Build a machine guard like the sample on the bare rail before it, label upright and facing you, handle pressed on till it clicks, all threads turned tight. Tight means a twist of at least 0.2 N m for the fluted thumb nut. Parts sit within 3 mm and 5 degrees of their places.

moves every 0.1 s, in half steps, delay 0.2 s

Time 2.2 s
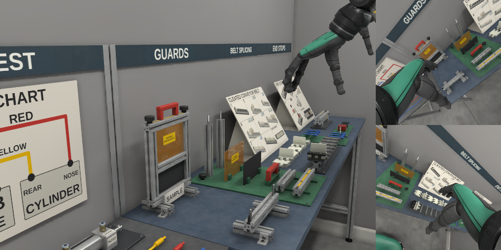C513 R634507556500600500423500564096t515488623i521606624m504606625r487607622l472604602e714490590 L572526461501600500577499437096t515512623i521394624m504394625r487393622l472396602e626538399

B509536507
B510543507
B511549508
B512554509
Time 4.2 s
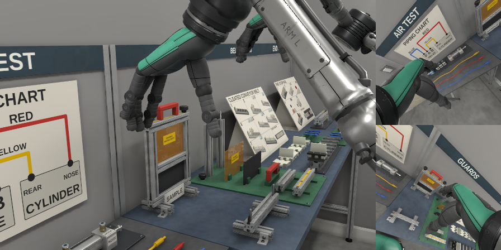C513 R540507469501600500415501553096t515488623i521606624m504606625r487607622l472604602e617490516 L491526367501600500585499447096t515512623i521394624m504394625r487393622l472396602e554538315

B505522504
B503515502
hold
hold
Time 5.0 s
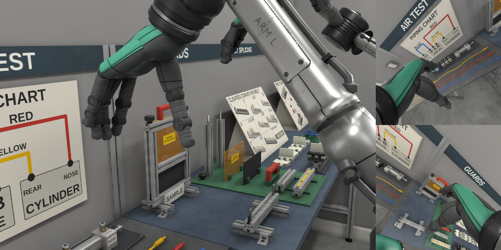C513 R531507460501600500415500552096t515488623i521606624m504606625r487607622l472604602e605490505 L483526357501600500586499448096t515512623i521394624m504394625r487393622l472396602e545538303

hold
hold
hold
E499500
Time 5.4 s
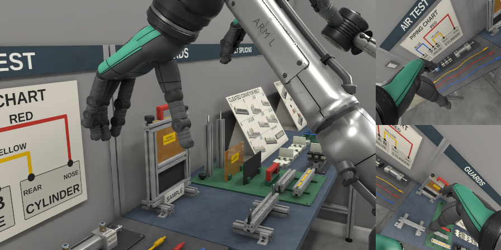C513 R531507459501600500415501552096t515488623i521606624m504606625r487607622l472604602e605490505 L483526356501600500586499448096t515512623i521394624m504394625r487393622l472396602e545538303

E486503
E459509
E424517
E395523
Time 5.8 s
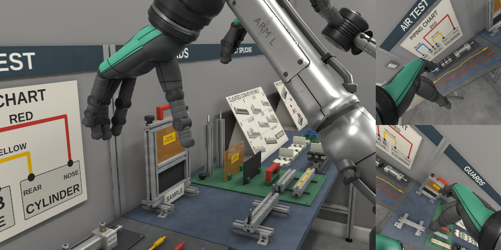C513 R531507460501600500415500552096t515488623i521606624m504606625r487607622l472604602e605490505 L483526356501600500586499448096t515512623i521394624m504394625r487393622l472396602e545538303

E382526
E389524
E415518
hold
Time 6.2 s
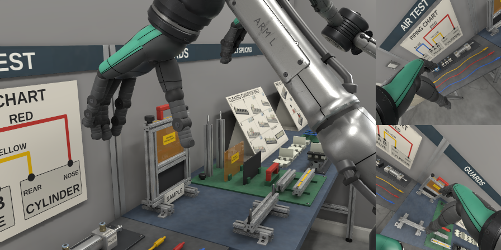C513 R531507460501600500415500552096t515488623i521606624m504606625r487607622l472604602e605490505 L483526356501600500586499448096t515512623i521394624m504394625r487393622l472396602e545538303

hold
hold
hold
hold
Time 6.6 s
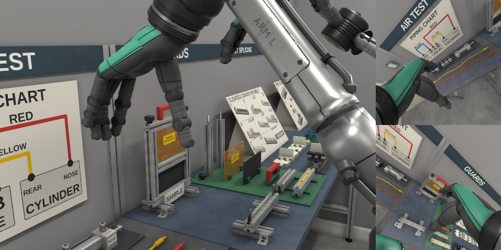C513 R531507459501600500415500552096t515488623i521606624m504606625r487607622l472604602e605490505 L483526356501600500586499448096t515512623i521394624m504394625r487393622l472396602e545538303

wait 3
Ri501500500r500494501l500499500
Ri502500500m501500500r500467498l502482507
Rm502500500r502439474l505451500
Ri502500500m502500500r502446453l507438474
Rr504472453l505458452
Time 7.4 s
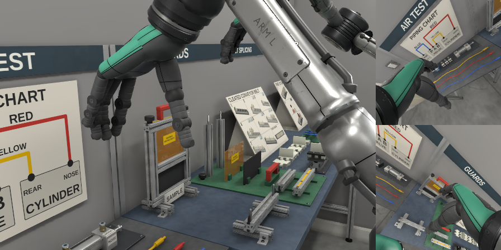C513 R531507460501600500415500552096t515488623i522605624m504606625r487594623l472599605e605490505 L483526356501600500586499448096t515512623i521394624m504394625r487393622l472396602e545538303

Rl503486463
Rr500499492l500502483
Rr500499496l500501496
Rr500500496l501500496
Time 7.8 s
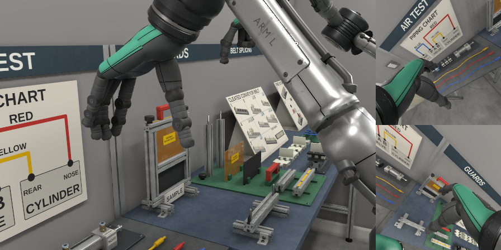C513 R531507460501600500415500552096t515488623i524605624m506606625r490540572l478538565e605490505 L483526356501600500586499448096t515512623i521394624m504394625r487393622l472396602e545538303

R501502496497500500500
R500506490491498498500
R501510483484496497500e503504505
R503514474477496497500e508504509
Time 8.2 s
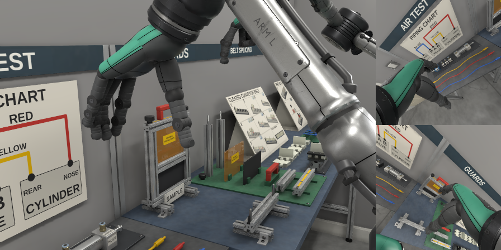C513 R531507459501600500415501552096t515488623i524605624m506606625r490540567l479539560e605490505 L483526356501600500586499448096t515512623i521394624m504394625r487393622l472396602e545538303

R505516465471496497500e510504510
R509518456463494496500e507510513
R511516448455494492500e510512516
R515512440446496490500e512512517
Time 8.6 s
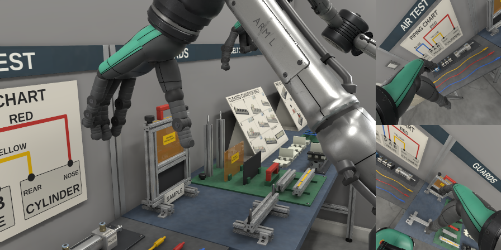C513 R531509454503599485413509549096t515488623i524605624m506606625r490540566l479539559e606491506 L483526356501600500586499448096t515512623i521394624m504394625r487393622l472396602e545538303

R517504434439500487500e513514518
R523492429432502486500e517516521
R525480428425506481500e518518522
R526464429416510477500e520520523
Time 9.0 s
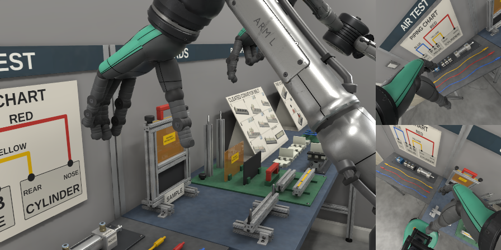C513 R534512441509588453414531540096t515488623i524605624m506606625r490540566l479539559e608493510 L483526356501600500586499448096t515512623i521394624m504394625r487393622l472396602e545538303

R523446436410514472500e520520523
R518430448405518465500e523524526
R509414463402522460500e521526525
R497402485397528453500e522526523
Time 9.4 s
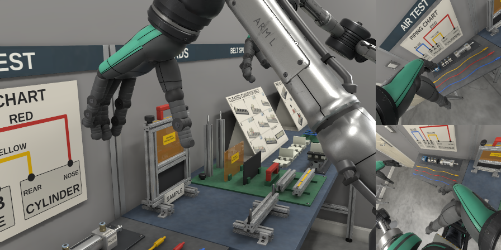C513 R539504425515548413423560520096t515488623i524605624m506606625r490540566l479539559e612497514 L483526356501600500586499448096t515512623i521394624m504394625r487393622l472396602e545538303

R481392511394532446500e527526524
R462390541389538440500e530526524
R445396572386540434500e532526523
R432412604384544427500e532524521
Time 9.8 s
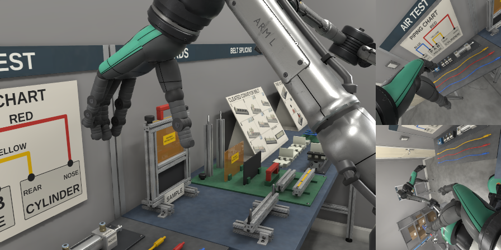C513 R539483420501478402446582481096t515488623i524605624m506606625r490540566l479539559e617501519 L483526356501600500586499448096t515512623i521394624m504394625r487393622l472396602e545538303

R421438634380546422500e533522519
R417470659379548418500
R421508675378548415500
R435538684379546418500
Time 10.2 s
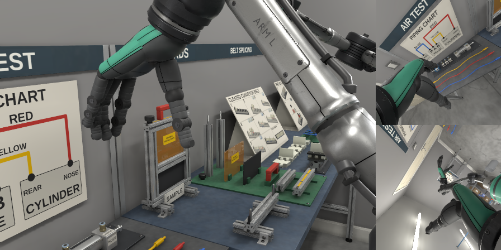C513 R524463440452428450471567431096t515488623i524605624m506606625r490540566l479539559e623506523 L483526356501600500586499448096t515512623i521394624m504394625r487393622l472396602e545538303

R452564685376548424500
R474582676375548428500e527522511
R497596661376550437500e532516511
R519604643381552443500e532510508
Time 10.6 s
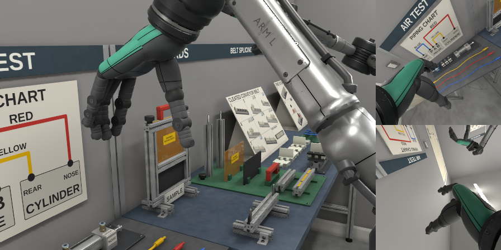C513 R508469479413458525467512406096t515488623i524605624m506606625r490540566l479539559e630510526 L483526356501600500586499448096t515512623i521394624m504394625r487393622l472396602e545538303

R538610622386554450500e526510506
R551610602393556455500
R562604580400556458500
R568600562409556463500
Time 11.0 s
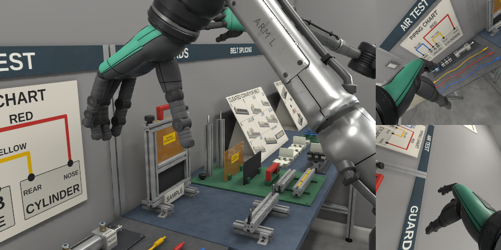C513 R511493509426531559433463435096t515488623i524605624m506606625r490540566l479539559e636513528 L483526356501600500586499448096t515512623i521394624m504394625r487393622l472396602e545538303

R573590546419554466500
R573578533428552468500
R572566522438550471500
R567556515447546473500
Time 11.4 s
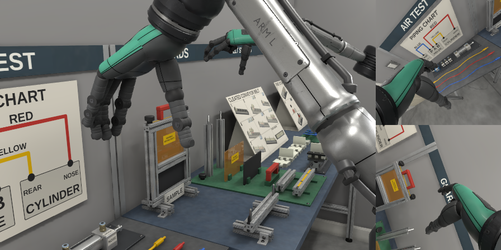C513 R525515522461581544408460492096t515488623i524605624m506606625r490540566l479539559e641516529 L483526356501600500586499448096t515512623i521394624m504394625r487393622l472396602e545538303

R561544508456540475500
R553534504463534478500
R546526501473528483500
R536520500480522487500
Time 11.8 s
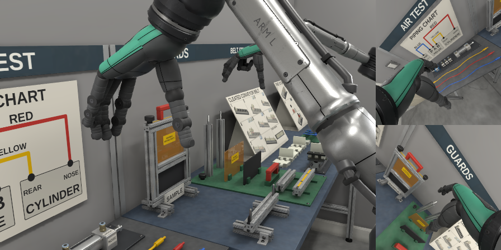C513 R540528524488598516407483533096t515488623i524605624m506606625r490540566l479539559e644517529 L483526356501600500586499448096t515512623i521394624m504394625r487393622l472396602e545538303

R526514500486516489500
R516508500491510493500
hold
hold
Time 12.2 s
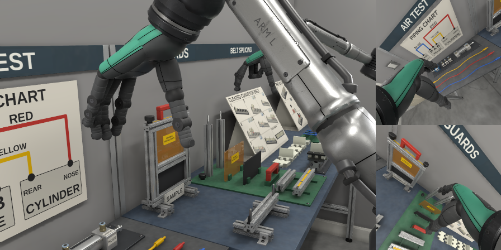C513 R548532524499600502413498549096t515488623i524605624m506606625r490540566l479539559e646517529 L483526356501600500586499448096t515512623i521394624m504394625r487393622l472396602e545538303

hold
R488504511t500505501i500492501m500495500
R474510526t500510501i500486501m500489500
R458518540t500511501i500486500m500488500
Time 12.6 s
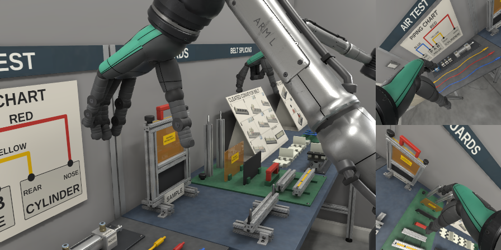C513 R549533524501600500414501551096t515488623i524605624m506606625r490540566l479539559e646517529 L483526356501600500586499448096t515512623i521394624m504394625r487393622l472396602e545538303

R444524550t500513500i500489500m500488500
R432528563t500512500i500488500m500488500
R423532574t500512500i500494500m500488500e444502493
R419534579t500506500i500495500m500495500
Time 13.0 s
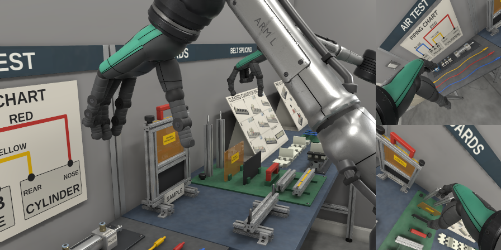C513 R540536532501600500414501551071t515503624i524587625m506591625r490540566l479539559e641518529 L483526356501600500586499448096t515512623i521394624m504394625r487393622l472396602e545538303

R416534579t500504500m500495500
R418536577t500502500m500498500
R420536574t500512499i499493499m500493499r500501498l500501498
R437540560t500501500i500499500m500499500r500501500l500500501
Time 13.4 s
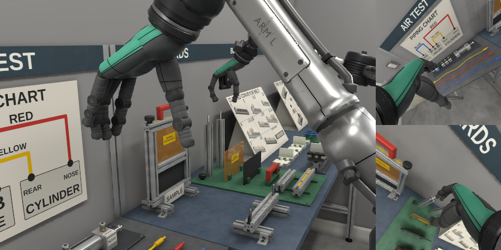C513 R523543548501600499414502551054t515512624i524580625m506582625r490540566l479539559e627519527 L483526356501600500586499448096t515512623i521394624m504394625r487393622l472396602e545538303

R456546542t500499500i500501500l500500501
R477546522
R493540509500500503500
R499524502i500501500
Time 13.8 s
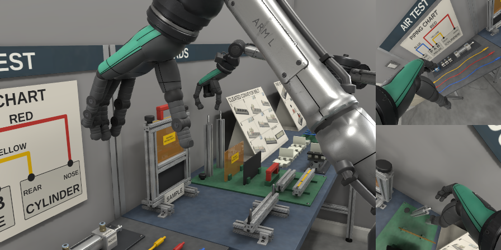C513 R512552558501600499414501551049t515515624i524579625m506580625r490540566l479539560e612521521 L483526356501600500586499448096t515512623i521394624m504394625r487393622l472396602e545538303

hold
hold
hold
hold
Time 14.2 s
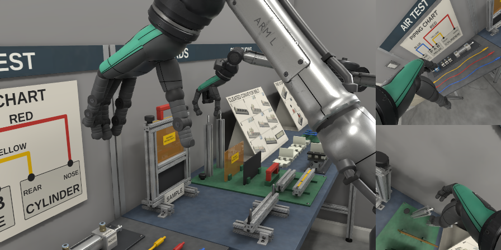C513 R511556559500600499414501551051t515514624i524580625m506580625r490540566l479539560e611523521 L483526356501600500586499448096t515512623i521394624m504394625r487393622l472396602e545538303

R503512500502502501500t500503500i500497500m500497500
R503526500502504501500t500505500i500495500m500495500e511506506
R503540500i500495500m500495500e511512506
R500542500t500504500i500495500m500495500e505512504
R500548500t500504500i500495500m500495500
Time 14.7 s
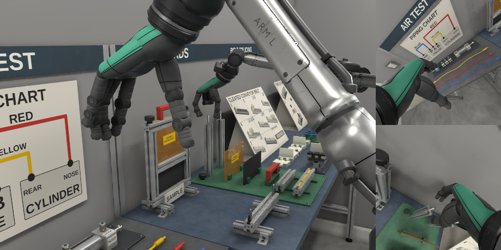C513 R512559559500600500415500552046t515516624i524577625m506577625r490540566l479539560e612524522 L483526356501600500586499448096t515512623i521394624m504394625r487393622l472396602e545538303

R500546500i500495500m500495500
R500540500t500504500i500495500m500495500
R500532500t500504500i500495500m500495500
R500516500t500504500i500495500m500495500
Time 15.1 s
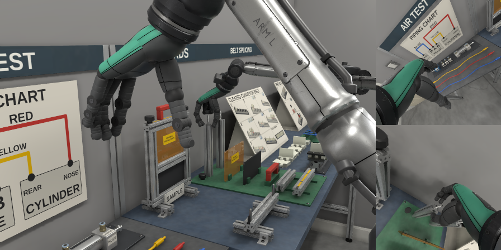C513 R511568559500600500415500552035t515521624i524571625m506571625r490540566l479539560e613527522 L483526356501600500586499448096t515512623i521394624m504394625r487393622l472396602e545538303

Rt500504500i500495500m500495500
Rt500504500i500495500m500495500
Rt499500500i500495500m500495500
Rt500503499i500499499m500499499
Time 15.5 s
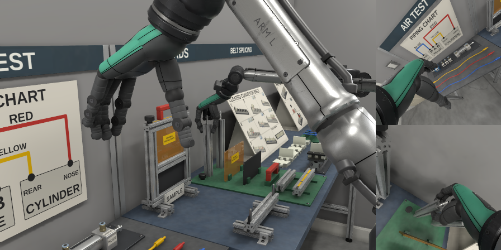C513 R511572559500600500415500552024t515525624i524565625m506565625r490540566l479539560e614529523 L483526356501600500586499448096t515512623i521394624m504394625r487393622l472396602e545538303

Rt500509498i499498499m500498498r500500498l500500499
Rt501516496i499497498m500496497r500500497l501500497
R500490500t501516496i499494498m500493497r500500497
R501474498i499493498r500500497l501500497
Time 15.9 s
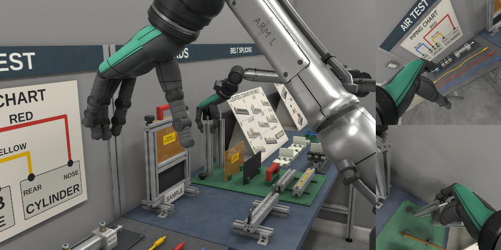C513 R511572559500600500415500552022t515526624i524563625m506563625r490540566l479539560e614529523 L483526356501600500586499448096t515512623i521394624m504394625r487393622l472396602e545538303

R502454494t501513497r500500497
R504438485r500500497l500500498
R507438462r500500497l500500498
R512456428
